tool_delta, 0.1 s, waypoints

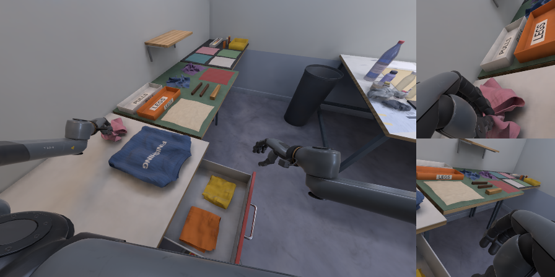R 208 481 325, -35 93 10, -8 -14 99, 40, tips 17 18 123, 26 75 124, 6 75 125, -15 75 121. L -527 548 526, -7 98 20, 35 22 -91, 0, tips 18 -46 120, 25 -59 125, 6 -56 123, -13 -53 121. Base. Head 9 49. Camera 1437, 0 75 66, 100 0 0

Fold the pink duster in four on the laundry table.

R499499499500500500501t500500500i500499500m500500500r500500500 L499502500500500500500t504475486i498522490m500507497r500499500 B500500500 E502498
